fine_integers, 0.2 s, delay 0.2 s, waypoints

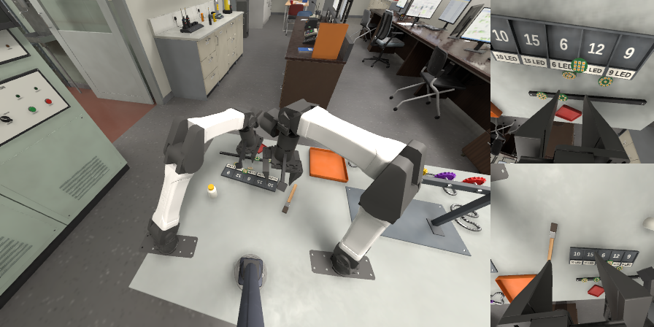R 257 -73 966, 5 3 -100, -4 100 3, 75. L 443 49 863, 25 -14 -96, 34 94 -5, 43. Camera -82 8 1442, 65 7 -75, 10 -99 0
25709,-7317,96611,-641,30922,458,7500,44321,4898,86317,4854,28203,-1466,4280

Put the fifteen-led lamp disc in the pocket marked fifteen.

25709,-7323,96610,-639,30922,457,7500,44805,4138,83717,5043,28581,-1261,4280
